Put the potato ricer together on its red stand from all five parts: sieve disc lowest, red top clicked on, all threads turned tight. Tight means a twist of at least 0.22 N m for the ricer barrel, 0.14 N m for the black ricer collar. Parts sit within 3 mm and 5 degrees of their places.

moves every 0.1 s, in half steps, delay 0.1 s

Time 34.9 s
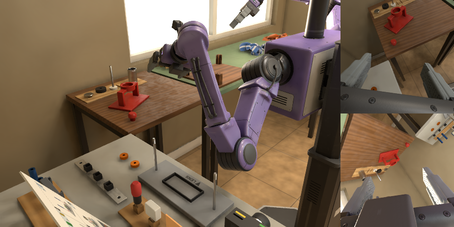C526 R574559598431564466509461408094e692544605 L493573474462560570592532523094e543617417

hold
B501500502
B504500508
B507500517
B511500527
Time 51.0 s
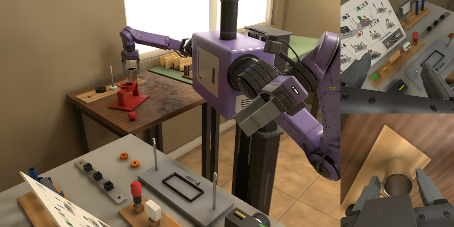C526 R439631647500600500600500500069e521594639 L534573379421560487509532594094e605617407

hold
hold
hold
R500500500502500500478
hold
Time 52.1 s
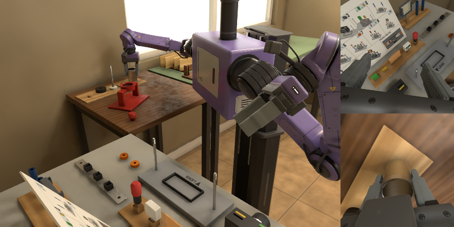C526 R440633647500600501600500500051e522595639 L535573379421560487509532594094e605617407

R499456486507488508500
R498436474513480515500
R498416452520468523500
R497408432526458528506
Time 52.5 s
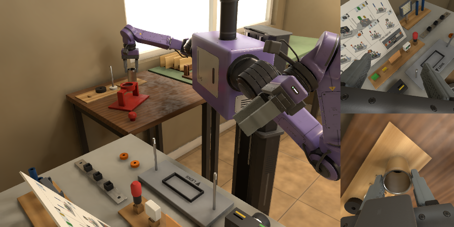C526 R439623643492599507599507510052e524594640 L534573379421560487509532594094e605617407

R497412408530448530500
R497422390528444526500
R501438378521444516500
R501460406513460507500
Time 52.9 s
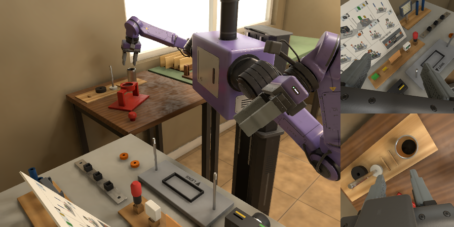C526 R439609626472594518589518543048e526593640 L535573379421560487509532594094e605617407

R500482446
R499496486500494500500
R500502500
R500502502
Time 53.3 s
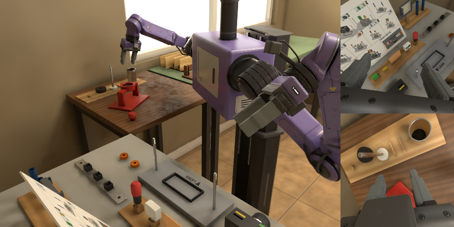C526 R439607619470594517584518551048e524592640 L534573379421560487509532594094e605617407

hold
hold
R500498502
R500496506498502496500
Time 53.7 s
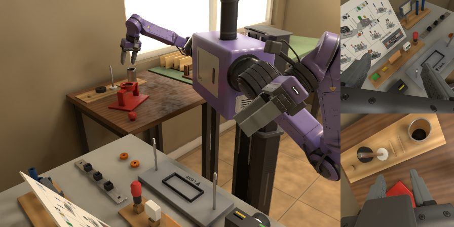C526 R439607619470594517584518551048e525592640 L534573379421560487509532594094e605617407

R501496514493506490500
R502494522489510487506
R501496536487516483500
R502498550484522481509
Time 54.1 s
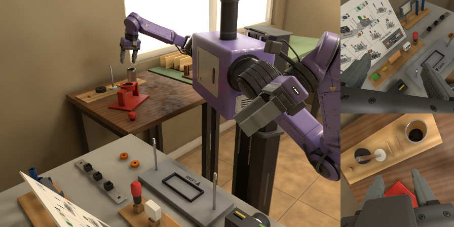C526 R439606622475596514587515547054e523591640 L535573379421560487509532594094e605617407

R499504566484530481500
R498512576487534485506
R496522581489536487500
R498530578489536489500
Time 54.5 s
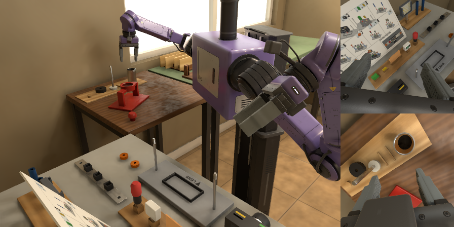C526 R439608635489599508596509528069e521587641 L535573379421560487509532594094e605617407

R499536566489532489500
R500536550489528487500
R500530532491520487500
R499522518493512490500
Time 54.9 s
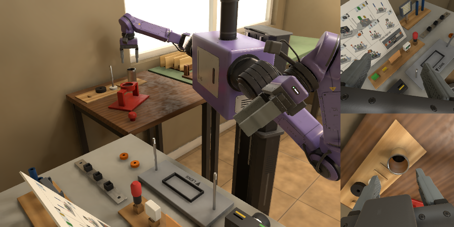C526 R439614645497600502599502510069e519587641 L535573379421560487509532594094e605617407

R501512508496506494500
hold
hold
hold
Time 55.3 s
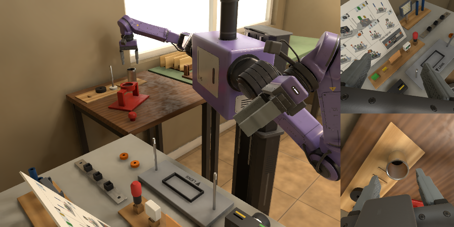C526 R439615646500600500600500507069e518586641 L535573379421560487509532594094e605617407

R500506500
R500516498
R500532498
R500546498
R500558500
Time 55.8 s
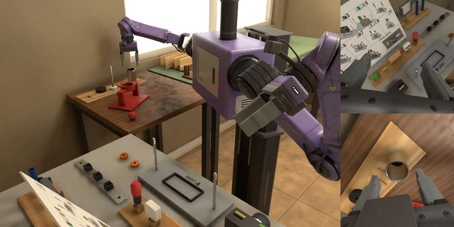C526 R439620645500600500600500507069e519588641 L535573379421560487509532594094e605617407

R500564500
R500560500
R500552500
R500536500
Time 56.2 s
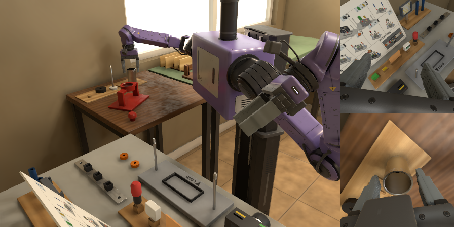C526 R439630645500600500600500507069e521591640 L535573379421560487509532594094e605617407

R500522500
R500510500
hold
hold
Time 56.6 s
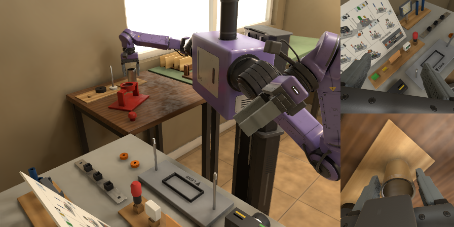C526 R439633645500600500600500507069e521592640 L535573379421560487509532594094e605617407

hold
R500498500500500500478
hold
hold
hold
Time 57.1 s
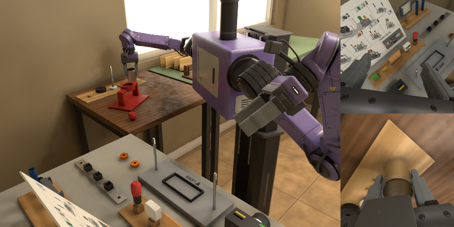C526 R439633645500600500600500507051e521592640 L534573379421560487509532594094e605617407

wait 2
R500492498
R500480496502498502500
R499458488507490508500
R498436476513482515500
R498418454522470522500
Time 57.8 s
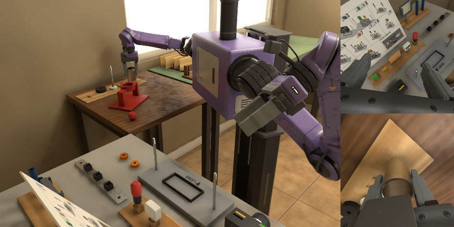C526 R438629644498600502599502510051e522592640 L534573379421560487509532594094e605617407

R499408434526460528500e524506500
R497410410528452528500e514510499
R500420392526448526500e506504500
R501434378519446517500e492492503
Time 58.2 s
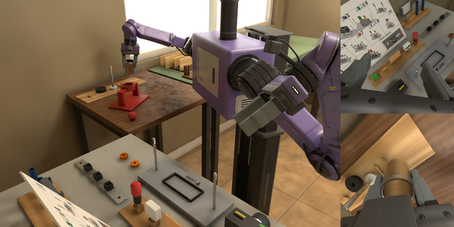C526 R438614633480597515593514535051e525593640 L535573379421560487509532594094e605617407

R504446367515446507500e474480504
R507458361506446494500
R511468355499446484500
R515480352494446470500
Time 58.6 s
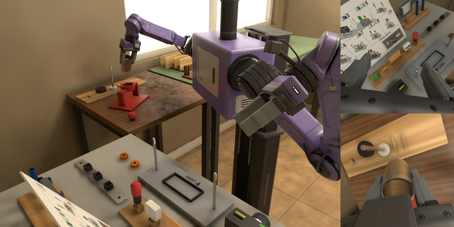C526 R439605610471595515576514564051e519588640 L535573379421560487509532594094e605617407

R517488354491446463500
R518494368491450459500
R515498386491458463500
R513502415492468471500
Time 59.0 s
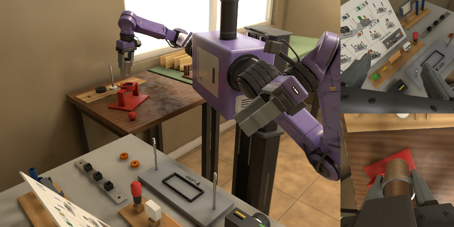C526 R442603586489599504554503584051e503576637 L534573379421560487509532594094e605617407

R510504443494478480500
R506502469
R501500488498496494500
hold
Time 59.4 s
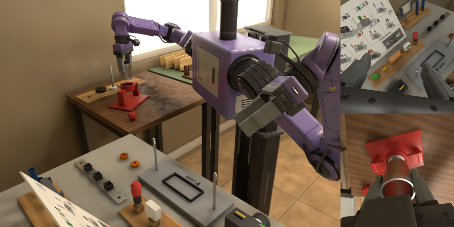C526 R443603576499600501544500590051e498572635 L534573379421560487509532594094e605617407

hold
hold
R500506500
R500512502
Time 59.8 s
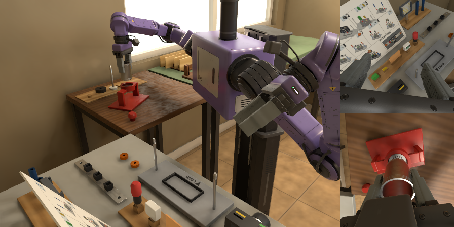C526 R443603576500600500544500590051e498571635 L534573379421560487509532594094e605617407

R502522502
R500530502500500502500
R500532500
R500530500
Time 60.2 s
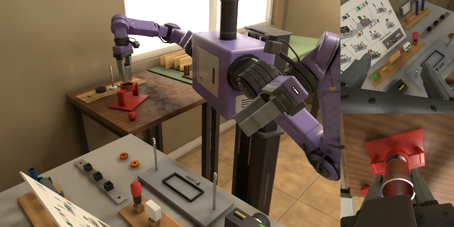C526 R443607576500600500544500590051e499572635 L534573379421560487509532594094e605617407

R502524500
R502520500
R500514500
R500510500
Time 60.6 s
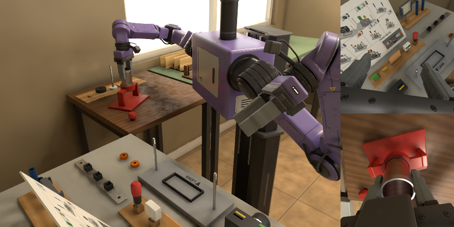C526 R443612576500600500543500590051e500574636 L534573379421560487509532594094e605617407

hold
R498506500500504500500
R498506500500522500500
R500506500500546500500
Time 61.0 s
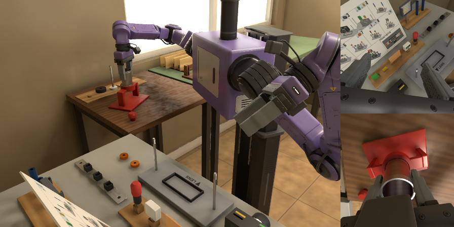C526 R443612576500600500544500590051e500574636 L535573379421560487509532594094e605617407

R500506502500582500500
R500506502500610500500
R500506502500628500500
R500506502500634500500
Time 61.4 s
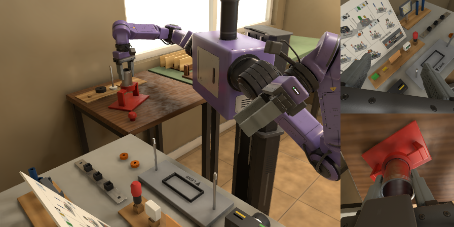C526 R443612576500600500581500558051e500574636 L535574379421560487509532594094e605617407

R500506502500634500500
R500506502500636500500
R500506502500636500500
R500506500500636500500
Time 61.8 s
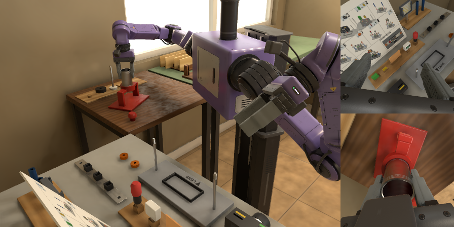C526 R444612576500600500598500483051e500574636 L535573379421560487509532594094e605617407

R500506500500634502500
R500506500500634502500
R500506500500634502500
R500506500500636500500
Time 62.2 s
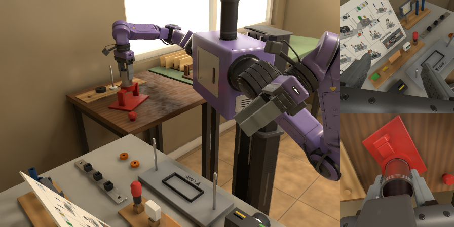C526 R444612576500600500564500423051e500574636 L535573379421560487509532594094e605617407

R500506500500636500500
R500506500500636500500
R500506500500634500500
R500506500500634500500
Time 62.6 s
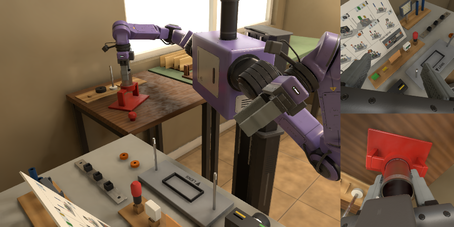C526 R444612576500600500489500401051e500574636 L535573379421560487509532594094e605617407

R500506500500636500500
R500506500500636500500
R500506500500636500500
R500506500500634500500
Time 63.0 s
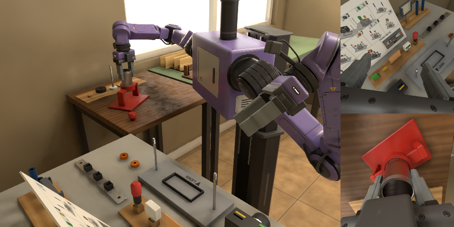C526 R444613576500600500415500447051e500574636 L535573379421560487509532594094e605617407

R500506500500634500500
R500506500500634500500
R500506500500636500500
R500506500500632500500
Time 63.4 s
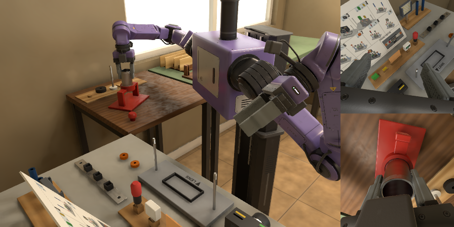C526 R444613576500600500403500523051e500574636 L535573379421560487509532594094e605617407

R500506500500614500500
R498506500500588500500
R498506500500552500500
hold
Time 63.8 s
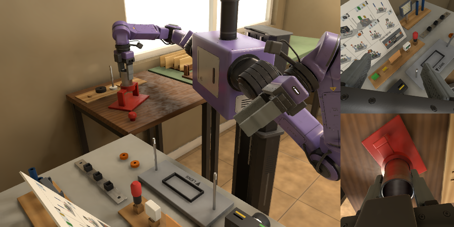C526 R443613576500600500436500577051e500574636 L535573379421560487509532594094e605617407

hold
R498506500500502500500
hold
hold
R500506500500500500512
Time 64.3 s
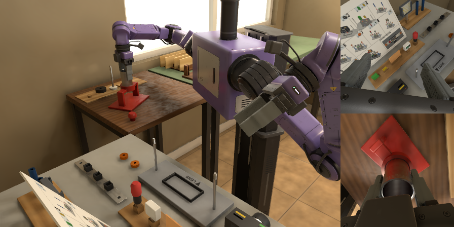C526 R443613576500600500441500581051e500574636 L535573379421560487509532594094e605617407

hold
hold
R500500500
R500500500500498502500
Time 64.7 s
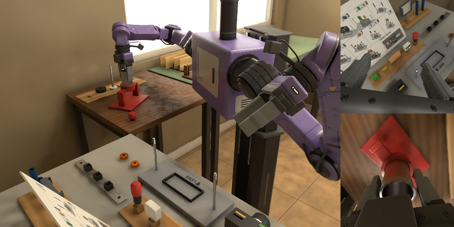C526 R443614576500600500441500581063e500574636 L534573379421560487509532594094e605617407

R500500500500480500500
R500500500500456500500
R500500500500422500500
R500500500500396500500
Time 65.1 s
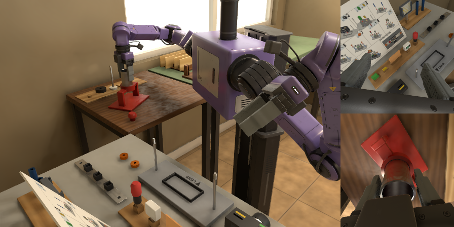C526 R443614576500600500429500571063e500574636 L534573379421560487509532594094e605617407

R500498500500380500500
R500498500500376500500
R500498500500376500500
R500500500500374500500
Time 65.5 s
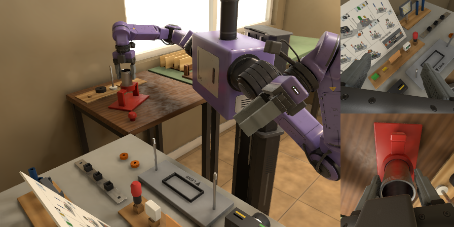C526 R443613576500600500400500500063e500574636 L535573379421560487509532594094e605617407

R500500500500374500500
R500500500500374500500
R500500500500374500500
R500500502500374500500
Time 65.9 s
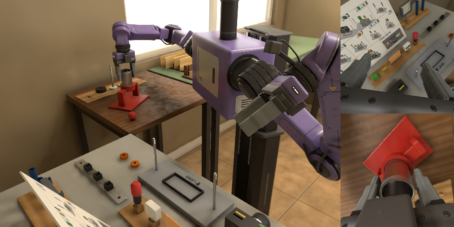C526 R443613576500600500428500431063e500574636 L535573379421560487509532594094e605617407

R500500502500374500500
R500498500500374500500
R500498500500374500500
R500498500500374500500
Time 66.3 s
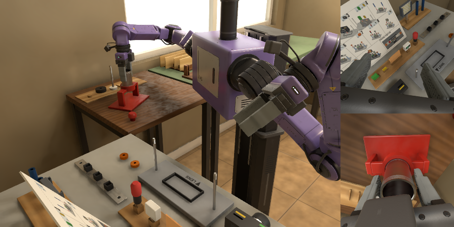C526 R443613576500600500495500400063e500574636 L535573379421560487509532594094e605617407

R500500500500376500500
R500500500500376500500
R500500500500374500500
R500500500500378500500
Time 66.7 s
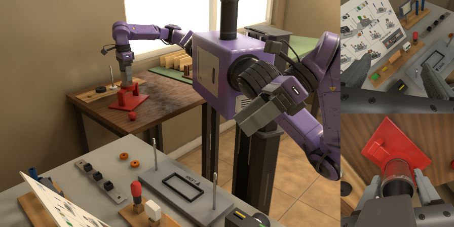C526 R443613576500600500564500423063e500574636 L535573379421560487509532594094e605617407

R500500500500394500500
R500500500500420500500
R500500500500452500500
R500500500500478500500
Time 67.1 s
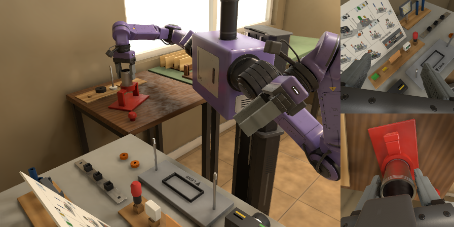C526 R443613576500600500593500464063e500574636 L535573379421560487509532594094e605617407

hold
hold
hold
R500498500500500500481
hold
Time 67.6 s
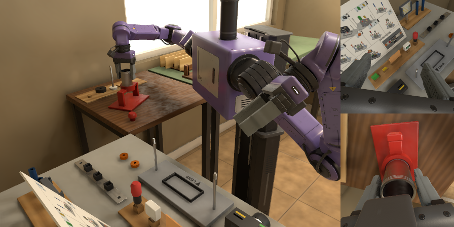C526 R443613576500600500595500469055e500574636 L535573379421560487509532594094e605617407

hold
hold
R500500500500512500500
R500500500500532500500
R500500500500562500500
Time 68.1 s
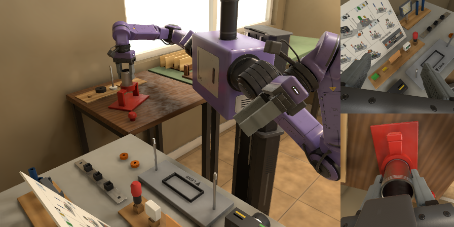C526 R443613576500600500594500467052e500574636 L535573379421560487509532594094e605617407

R500500500500592500500
R500500500500612500500
R500500500500622500500
R500500500500624500500
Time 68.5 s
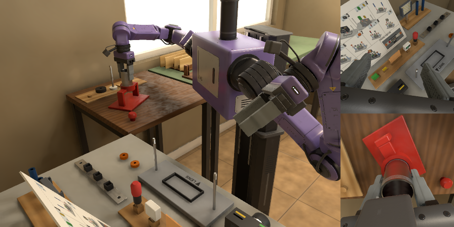C526 R443613576500600500570500429052e500574636 L535573379421560487509532594094e605617407

R500500500500626500500
R500500500500626502500
R500500500500626502500
R500500500500626502500
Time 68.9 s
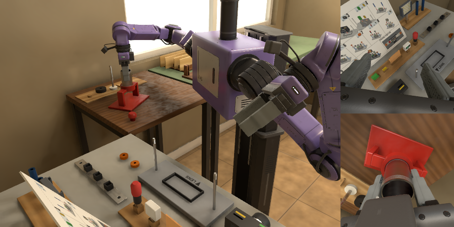C526 R443613576500600500494500400052e500574636 L534573379421560487509532594094e605617407

R500500500500626500500
R500500500500626500500
R500500500500626500500
R500500500500626500500
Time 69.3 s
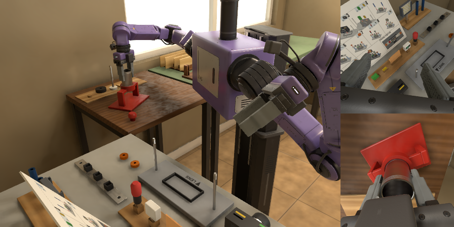C526 R443613576500600500434500425052e500574636 L535573379421560487509532594094e605617407

R500500500500626500500
R500500500500626500500
R500500500500626500500
R500500500500626500500
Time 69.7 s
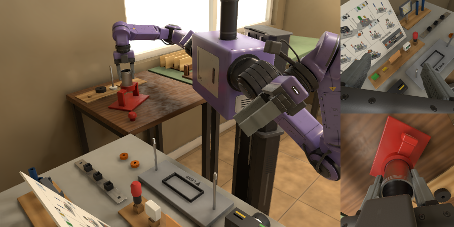C526 R444613576500600500400500500052e500574636 L535573379421560487509532594094e605617407

R500500500500626500500
R500500500500614500500
R500500500500594500500
R500500500500564500500
